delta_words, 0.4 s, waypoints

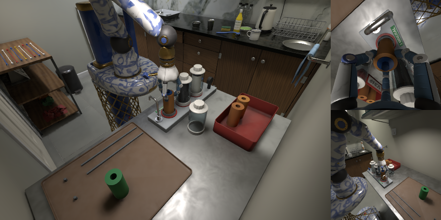R -4 436 587, 0 100 0, 27 0 96, 43, tips 0 -30 145, 26 15 145, -25 15 145. Base. Camera 582, -3 67 74, 100 4 0

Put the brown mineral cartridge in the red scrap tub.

R right 2 up 48 cw 2 close 15t500519493i476486488m524486488 B500500500
